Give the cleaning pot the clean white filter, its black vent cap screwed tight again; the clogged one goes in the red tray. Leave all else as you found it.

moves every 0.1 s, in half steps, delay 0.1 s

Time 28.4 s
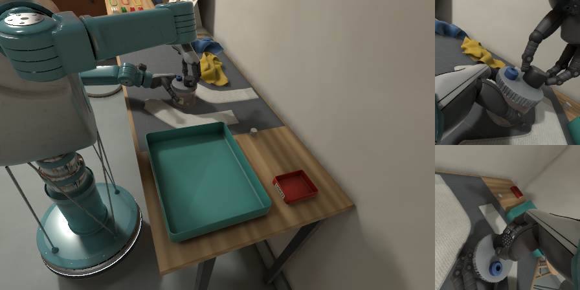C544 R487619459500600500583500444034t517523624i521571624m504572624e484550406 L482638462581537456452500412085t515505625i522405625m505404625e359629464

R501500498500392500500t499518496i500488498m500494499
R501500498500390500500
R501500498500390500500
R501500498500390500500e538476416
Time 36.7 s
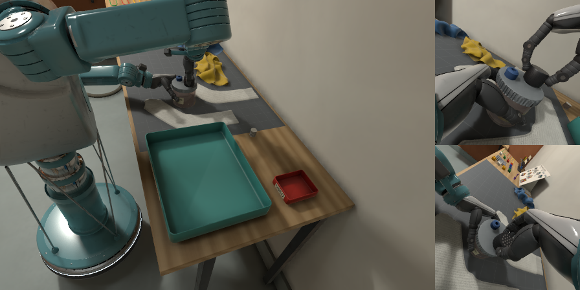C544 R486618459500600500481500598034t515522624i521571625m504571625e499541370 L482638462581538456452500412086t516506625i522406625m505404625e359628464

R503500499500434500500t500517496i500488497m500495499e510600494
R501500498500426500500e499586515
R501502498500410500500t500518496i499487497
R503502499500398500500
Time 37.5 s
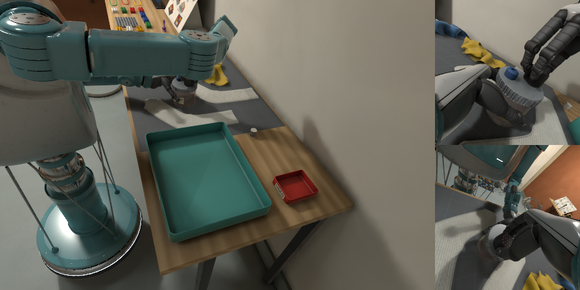C544 R487618458499600501400499498034t514522624i521570625m504571625e492562393 L482638462581538456452500412086t516506625i522406625m505404625e359629464

R500500500499424497500
R500500500499450497500
R500500500499476497500
hold
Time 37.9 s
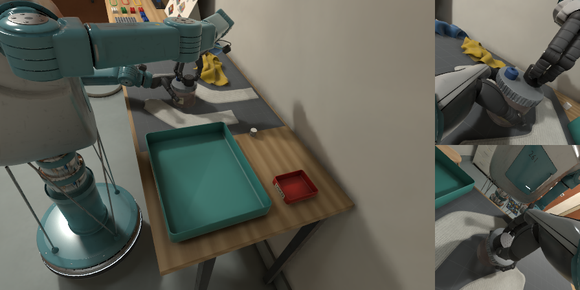C544 R487618458499600501405499468034t514521624i522570625m504571625e484561405 L482638462581538456452500412086t516506625i522406625m505404625e359628464

hold
hold
R502498501
R502494501
R502490501t502519495
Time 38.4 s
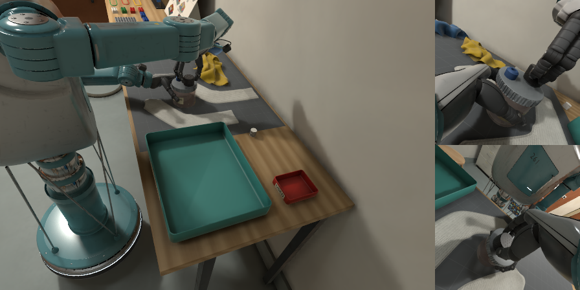C544 R487617458499600501405499468034t514521624i522570625m504571625e484560405 L482638462581538456452500412086t516506625i522406625m505404625e359628464

R500488500
hold
R503498499
hold
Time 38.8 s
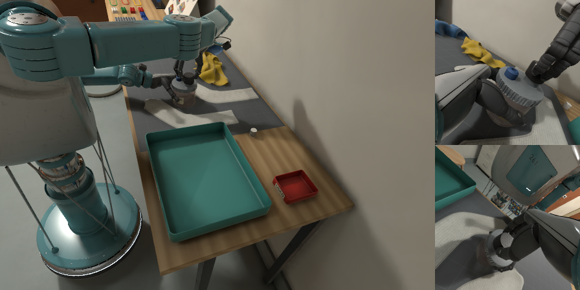C544 R487616458500600500405500468034t514522624i522570625m504571625e485560405 L482638462581538456452500412086t516506625i522406625m505404625e359628464

hold
hold
R500484500
R500472500
R503470499500508500500
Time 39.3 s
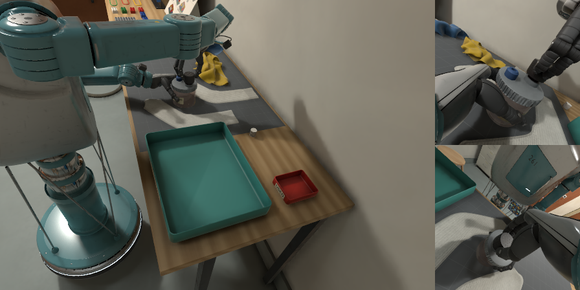C544 R487613458500600501405500468034t514522624i522570625m504571625e485558405 L482638462581538456452500412086t516506625i522406625m505404625e359628464

R507476499500516500500
R514482498500526500500t503519496m500494498
R519488498500534500500e520490474
R527500496499538502500e519494471
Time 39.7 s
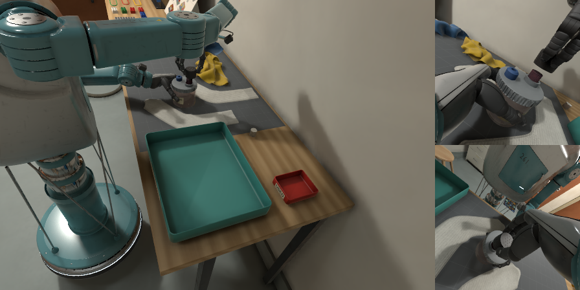C544 R489609458500600500401500485034t515522624i522570625m504571625e488556400 L482638462581538456452500412086t516506625i522406625m505404625e359628464

R531508496499538502500
R536518496500538500500
R536524496500538500500
R536532496500538500500
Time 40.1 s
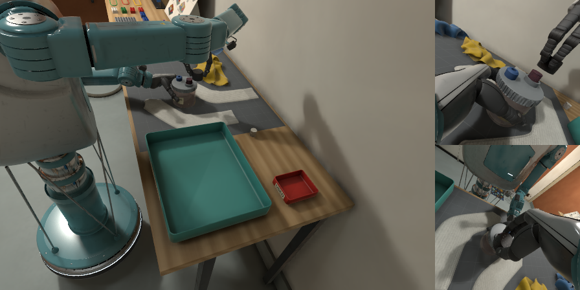C544 R496612457500600500401500513034t515522624i522570625m504571625e492558395 L482638462581538456452500412086t516506625i522406625m505404625e359628464

R536536496500536500500
R533538497501536498500
R531540496501538498500
R527542496500538500500
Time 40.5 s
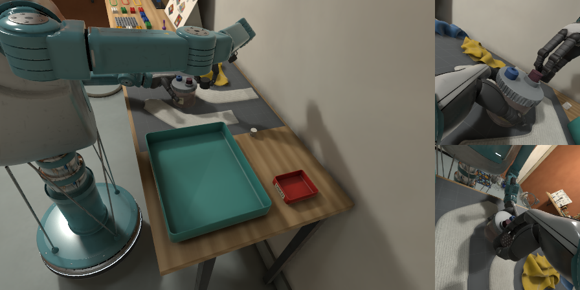C544 R504621456500600500410500543034t515522624i522570625m504571625e494562389 L482638462581538456452500412086t516506625i522406625m505404625e359628464

R524544497500538500500
R521544497500536500500e509516469
R519542498502536501500e510512467
R514540498500538500500
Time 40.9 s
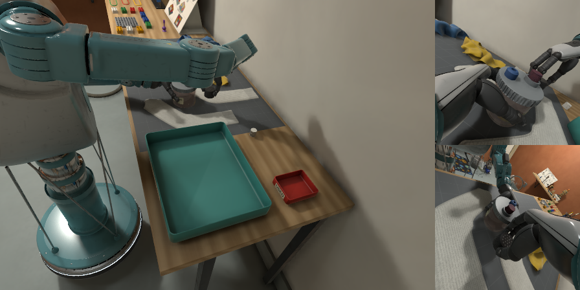C544 R508629455500600500422500563034t515522624i522570625m504571625e496566383 L482638462581538456452500412086t516506625i522406625m505404625e359629464

R510538498500538500500
R507534499501538498500
R504530500501536498500
R503526499502536501500
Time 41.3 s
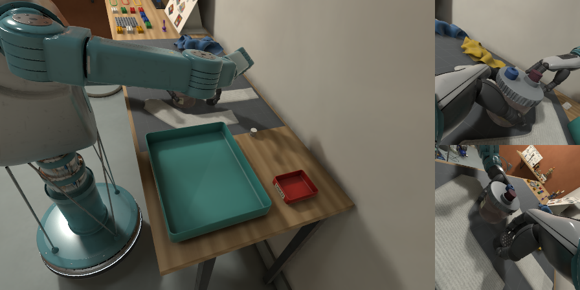C544 R509636455500600500442500582034t515522624i522570625m504571625e498568376 L482638462581538456452500412086t516506625i522406625m505404625e359629464

R502522501502536501500
R502518501500530500500
R500514500500522500500
R500514500
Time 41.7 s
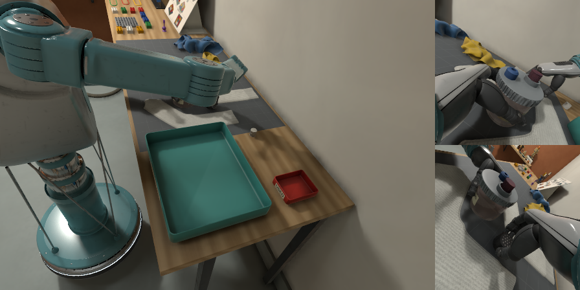C544 R510640455500600500463500593034t515522624i522570625m504571625e499569371 L482638462581538456452500412086t516506625i522406625m505404625e359629464

R501514498500504500500
R502510501
hold
hold
